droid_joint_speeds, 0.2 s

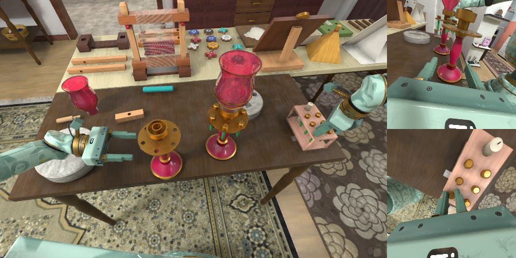R joints 82 51 -97 70 -105 71 -57, 558 -370 89, 11 16 -98, 81 -59 0, 16. L joints 26 59 -52 82 -40 73 -140, 410 235 110, 16 -98 -11, -99 -17 0, 66. Torso joints 348. Base. Camera 136 9 601, 59 7 -80, 12 -99 0

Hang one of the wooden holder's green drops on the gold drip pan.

[0.31, 0.15, -0.02, 0.27, -0.08, 0.31, 0.03, 1.00, 0.00, 0.00, 0.00, 0.00, 0.00, 0.00, 0.00, 0.40, 0.000, 0.000, 0.000, 0.00]
